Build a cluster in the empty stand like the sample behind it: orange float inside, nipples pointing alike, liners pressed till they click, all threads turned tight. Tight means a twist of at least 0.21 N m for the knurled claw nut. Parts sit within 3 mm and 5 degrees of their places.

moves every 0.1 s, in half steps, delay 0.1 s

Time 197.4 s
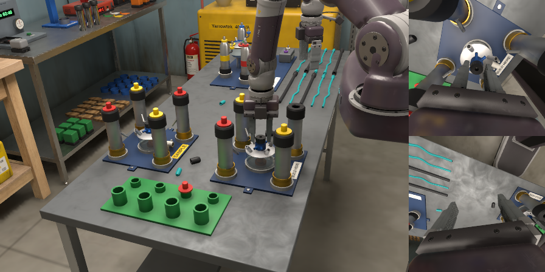C529 R581614575500600500513500401092e595493548 L532645506500600500599500487035e544522485

hold
L502500498500502500488
hold
hold
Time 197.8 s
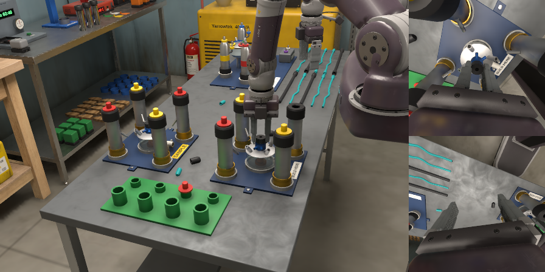C529 R581614575500600500513500401092e595493548 L532645506500600500599500486027e544522485

hold
L502498498500508500494
L502498498500544500500
Re500500498 L502498498500584500500e497498507
L502498498500606500500
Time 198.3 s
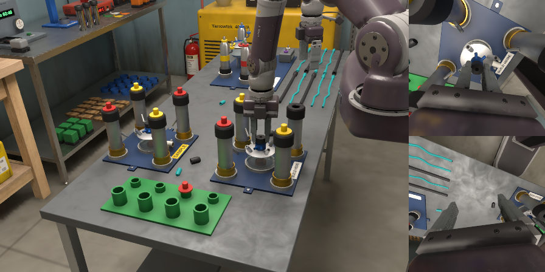C529 R581614575500600500513500401092e596494548 L532645506500600500594500465027e544522486

L502500498500608500500
L502498498500608500500
L502498498500610500500
L502498498500610500500
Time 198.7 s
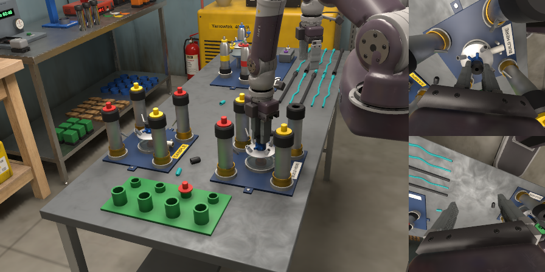C529 R581614575500600500513500401092e596494548 L532645506500600500539500408027e544522486

L502498498500610500500
L502498498500608500500
L501498496500608500500
L499498496500610500500
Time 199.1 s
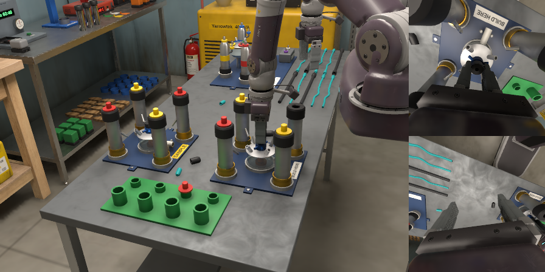C529 R581614575500600500513500401092e596494548 L532645506500600500460500408027e544522486

L500500498498610500500
L502500498498610500500
L502498498500610500500
L502498498500610500500
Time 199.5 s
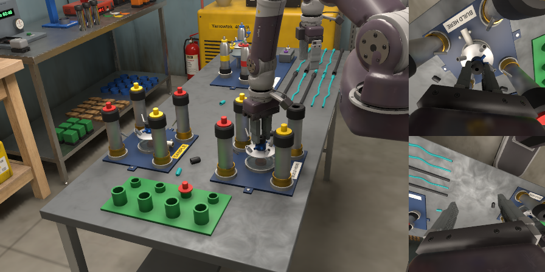C529 R581614575500600500513500401092e596494548 L532645506500600500406500467027e544522486

L502498498500608500500
L502498498500610500500
L502498498500608500500
L502498498500608500500
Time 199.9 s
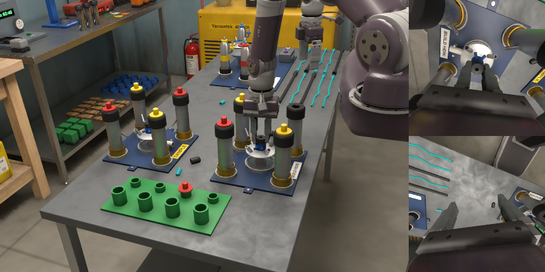C529 R581614575500600500513500401092e596494548 L532645506500600500411500546027e544522486

L500498498500608500500
L500498498500610500500
L500500498500610500500
L501500496500608502500
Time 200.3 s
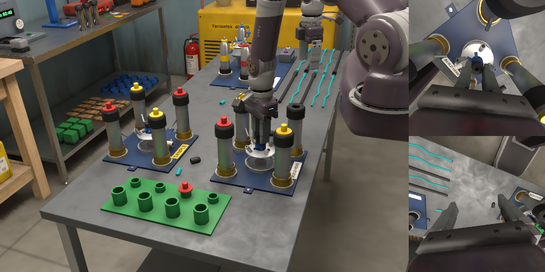C529 R581614575500600500513500401092e596494548 L532645506500600499472501596027e544522486

L502500498500610500500
L502498498500610500500
L500498498500602500500
L500498498500568500500
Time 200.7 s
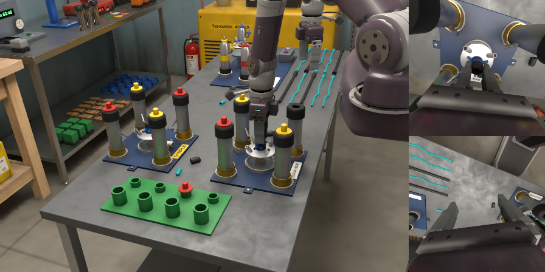C529 R581614575500600500513500401092e595494548 L532645506500600500550500587027e544522486

L502498498500534500510
L502498498500512500508
hold
hold
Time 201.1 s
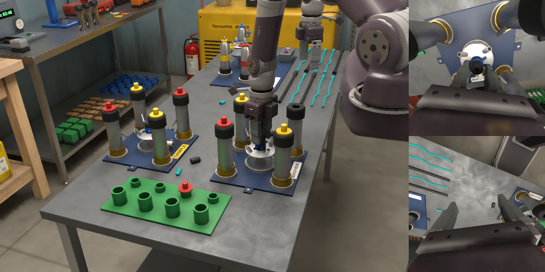C529 R581614575500600500513500401092e596494548 L532645506500600499569500572035e544522486

hold
hold
L502500498502454500500
L502500498502410500500
L500498498500392500500
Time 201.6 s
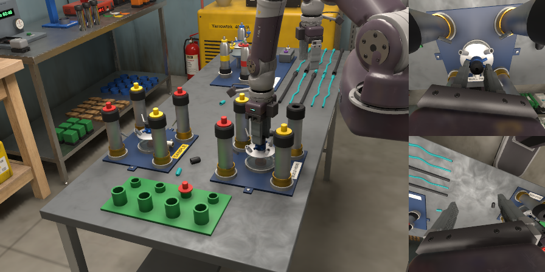C529 R581614575500600500513500401092e596494548 L532645506500600500543500590035e544522485

L500498498500390500500
L502498498500390500500
L501498496500392500500
L501498496500392500500
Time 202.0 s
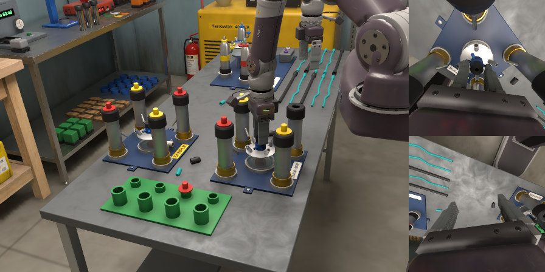C529 R581614575500600500513500401092e596494548 L532645506500600500463500593035e544522485

L502498498500392500500
L502500498500392500500
L502500498500390500500
L502498498500390500500
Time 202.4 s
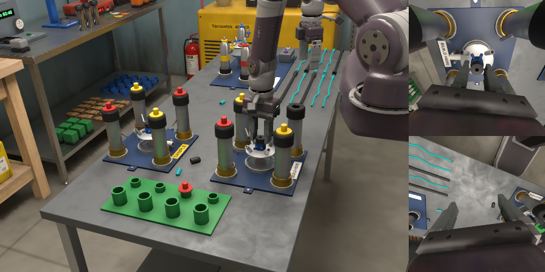C529 R581614575500600500513500401092e596494548 L532645506500600500407500537035e544522485

L502498498500392500500
L502498498500390500500
L502498498500390500500
L502498498502392500500
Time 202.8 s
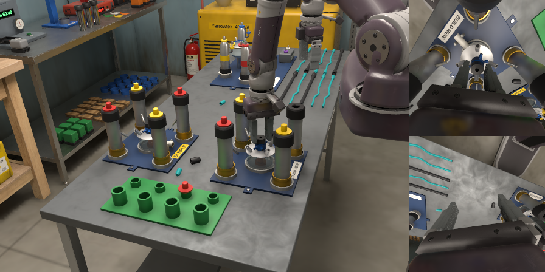C529 R581614575500600500513500401092e596494548 L532645506500600499409499458035e545522485

L502498498502392500500
L500498498500390500500
L500498498500392500500
L502500498500392500500
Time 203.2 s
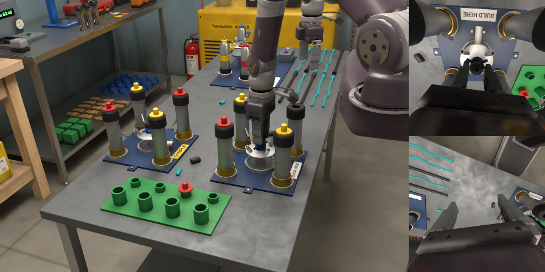C529 R581614575500600500513500401092e596494548 L532645506500600499468499405035e545522485

L502498498502390500500
L502498498502392500500
L502498498500392500500
L502498498500390500500
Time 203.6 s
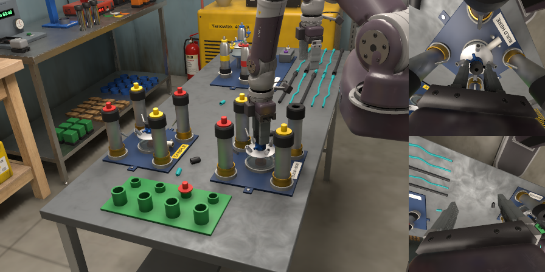C529 R581614575500600500513500401092e596494548 L532645506500600500547500412035e545522485

L502498498500390500500
L500498498500390500500
L500500498500398502500
L501500496500430502500
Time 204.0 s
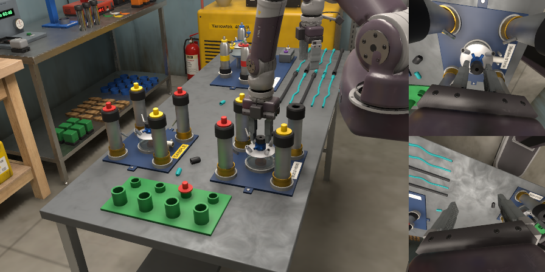C529 R581614575500600500513500401092e596494548 L532645506500600500596500472035e545522485

L502498498500466500500
L502498498
hold
hold
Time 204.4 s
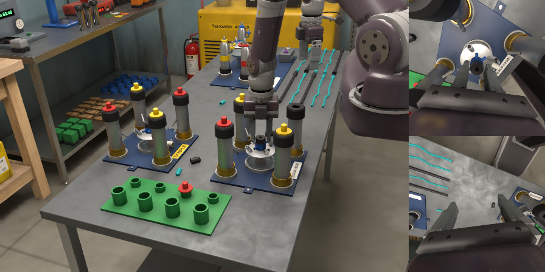C529 R581614575500600500513500401092e596494548 L532645506500600499599500487035e545522485

L502498498500500500488
hold
hold
hold
L502498498502524500500
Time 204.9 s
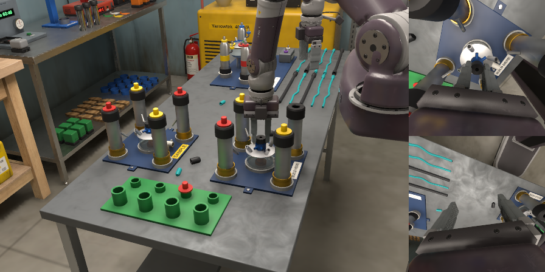C529 R581614575500600500513500401092e596494548 L532645506500600499599500487027e545522485

L502498498502568500495
L502498498500598502500
L502498498500608502500
L500498498500608500500
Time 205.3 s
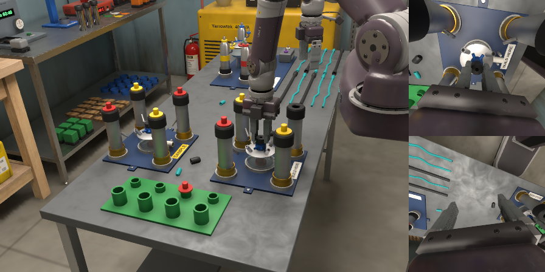C529 R581614575500600500513500401092e596494548 L532645506500600500579500439027e545522485

L500498498500610500500
L500498498500610500500
L502498498500608500500
Re500500498 L502498498500608500500e497498507
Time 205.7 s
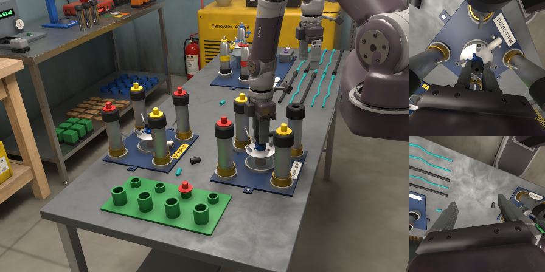C529 R581614575500600500513500401092e596494548 L532645506500600500510500400027e545522485

L501498496500610500500
L501498496500610500500
L501498496500610500500
L502498498498608500500
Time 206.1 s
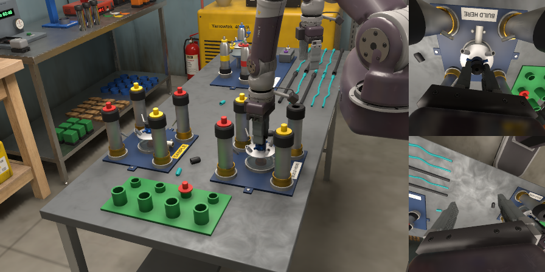C529 R581614575500600500513500401092e596494547 L532645506500600500435500424027e544522485

L502498498498610500500
L502498498500608500500
L501498496500610500500
L501498496500608500500
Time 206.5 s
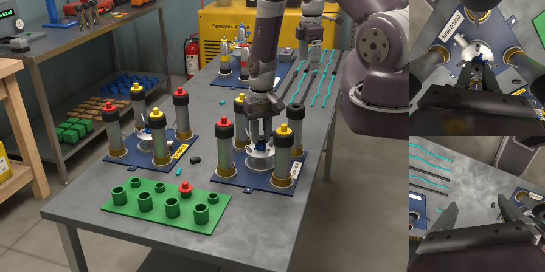C529 R581614575500600500513500401092e596494547 L532645506500600500400500495027e544522485

L502498498500610500500
L502498498500608500500
L502498498500610500500
L500498498500610500500
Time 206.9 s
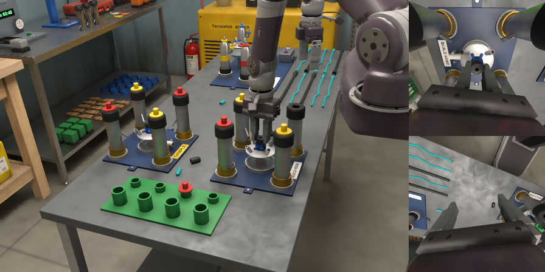C529 R581614575500600500513500401092e596494547 L532645506500600500428500570027e545522485

L500498498500608500500
L502498498500610500500
L502498498500610500500
L502498498500610500500
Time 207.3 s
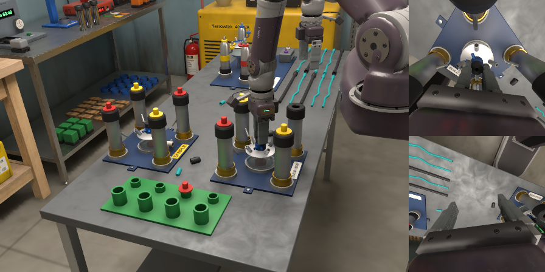C529 R581614575500600500513500401092e596494547 L532645506500600500501500600027e544522485

L502498498500610500500
L502498498500588500500
L502498498500550500500
L500498498500520500510
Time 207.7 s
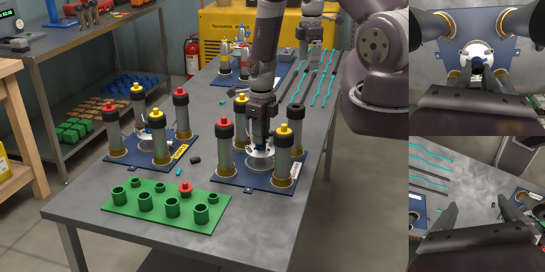C529 R581614575500600500513500401092e596494547 L532645506500600500565500576027e545523485

L500498498500506500508
hold
hold
hold
